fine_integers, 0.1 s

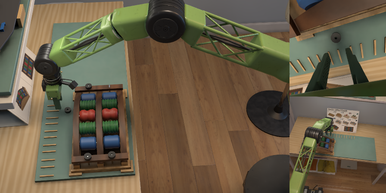R 1111 61 837, -1 -1 -100, -19 98 -1, 38. Base. Camera 646 1051 2001, 8 -68 -73, -99 -13 1
111137,6082,83655,3063,-31197,111,3760,0,0,0

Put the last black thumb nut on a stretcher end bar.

111159,6176,83614,3389,-31180,110,3759,8,5,0
